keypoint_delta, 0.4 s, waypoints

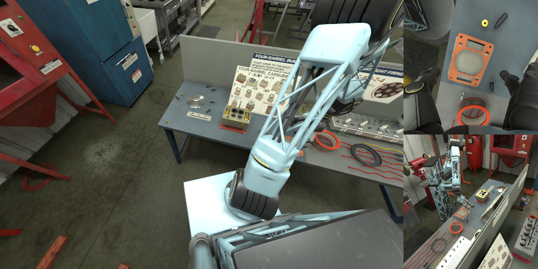R 564 670 442, -13 99 2, 4 -1 100, 137, tips 0 -81 176, 30 122 159, 0 79 178, -30 125 157. Base. Camera 1614, 0 83 55, 100 0 0

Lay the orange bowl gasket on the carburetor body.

R484561499492503502572502498t500500500i500503497m500500500r500500500 B500500500
